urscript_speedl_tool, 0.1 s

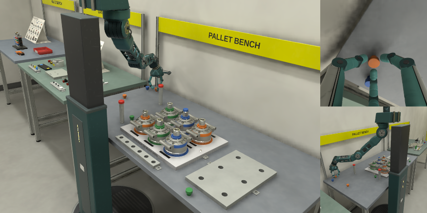R -8 753 2004, 0 100 0, -66 0 -75, 35, tips 0 -24 152, 22 13 152, -24 14 152. Base. Camera 764, 1 41 91, 100 -2 0

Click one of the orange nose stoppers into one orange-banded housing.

speedl(in_tool([0.000, 0.000, 0.005, 0.00, 0.00, 0.00]), a=5)
rq_move(206)
set_thumb([0.000, 0.011, 0.000])
set_index([-0.011, -0.006, 0.000])
set_middle([0.017, -0.010, 0.000])
set_base([0.000, 0.000, 0.00])
